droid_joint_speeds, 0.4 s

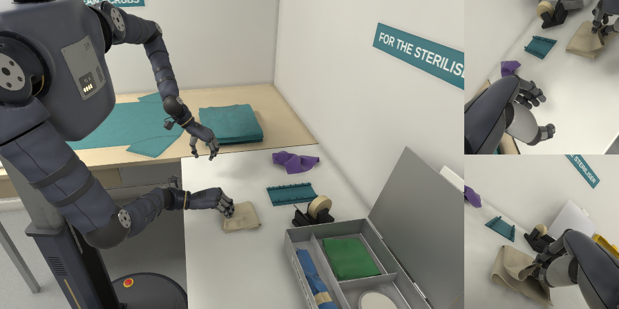R joints 24 5 -99 69 -58 -75 116, 428 74 896, 65 8 -75, 75 10 66, 0, tips 15 37 126, 22 51 126, 3 52 127, -13 47 122, -28 49 109. L joints 15 76 -78 123 -14 -41 90, 318 301 952, 1 0 -100, -99 15 -1, 41, tips 16 -19 124, 21 -75 125, 3 -75 125, -13 -76 121, -27 -78 109. Torso joints 936. Base. Camera 496 -663 1611, -6 83 -56, 100 6 -1

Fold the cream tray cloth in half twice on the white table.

[0.00, -0.06, -0.07, -0.15, -0.05, 0.04, 0.10, 1.00, 0.000, 0.000, 0.000, 0.000, 0.000, 0.000, 0.000, 0.000, 0.000, 0.000, 0.000, 0.000, 0.000, 0.000, 0.000, 0.00, 0.00, 0.00, 0.00, 0.00, 0.00, 0.00, 0.57, 0.000, 0.000, 0.000, 0.000, 0.000, 0.000, 0.000, 0.000, 0.000, 0.000, 0.000, 0.000, 0.000, 0.000, 0.000, 0.000, 0.000, 0.000, 0.000]
